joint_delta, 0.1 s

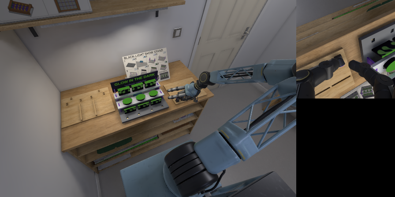R joints 90 59 55 117 -41 30 -81, 539 -334 964, 31 31 -90, 31 86 40, 19, tips 0 -25 174, 30 120 161, 0 16 175, -30 122 159. Torso joints 632. Base. Camera 11 173 1779, 59 -25 -77, -38 -92 0

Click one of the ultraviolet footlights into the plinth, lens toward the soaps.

R524543525451490561419511t500498501i500506495m500509502r500503498 B500500500
